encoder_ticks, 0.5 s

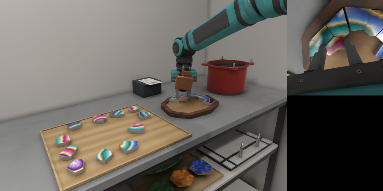R joints 14 -1 113 0 67 -151, 609 -134 38, 0 0 -100, -69 -73 0, 41. Camera 23 556 359, 74 -58 -33, -63 -78 -4
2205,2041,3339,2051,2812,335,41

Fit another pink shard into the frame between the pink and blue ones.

2205,2038,3338,2052,2811,334,56
